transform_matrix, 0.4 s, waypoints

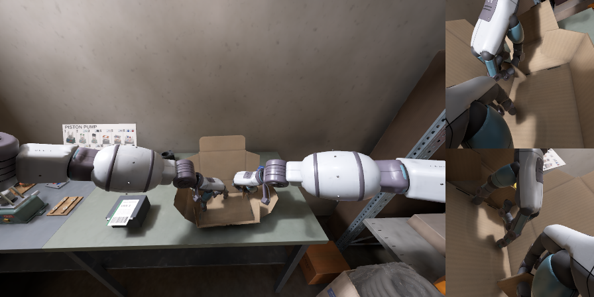R 720 -103 47, 30 -9 -95, 50 86 8, 0, tips 21 47 133, 28 64 136, 9 56 76. L 673 36 21, 0 1 -100, -57 82 1, 63, tips 21 -3 153, 20 -119 153, 9 -54 93. Base. Head 0 33. Camera 213 -1 621, 84 0 -54, 0 -100 0
right matrix: -0.812 0.503 0.296 0.720 0.501 0.861 -0.090 -0.103 -0.300 0.076 -0.951 0.047; gripper: 0.000; thumb: 0.021 0.047 0.133; index: 0.028 0.064 0.136; middle: 0.009 0.056 0.076
left matrix: -0.820 -0.572 -0.005 0.673 -0.572 0.820 0.008 0.036 -0.001 0.010 -1.000 0.021; gripper: 0.063; thumb: 0.021 -0.003 0.153; index: 0.020 -0.119 0.153; middle: 0.009 -0.054 0.093
base: 0.000 0.000 0.000
head: -0.001 0.575

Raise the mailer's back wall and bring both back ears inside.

right matrix: -0.823 0.490 0.286 0.709 0.490 0.868 -0.079 -0.103 -0.287 0.075 -0.955 0.033; thumb: 0.026 0.061 0.126; index: 0.031 0.050 0.126; middle: 0.009 0.055 0.079
left matrix: -0.815 -0.579 -0.001 0.672 -0.579 0.815 0.014 0.039 -0.007 0.012 -1.000 0.012; gripper: 0.041; thumb: 0.022 -0.011 0.153; index: 0.023 -0.098 0.155
base: 0.000 0.000 0.001
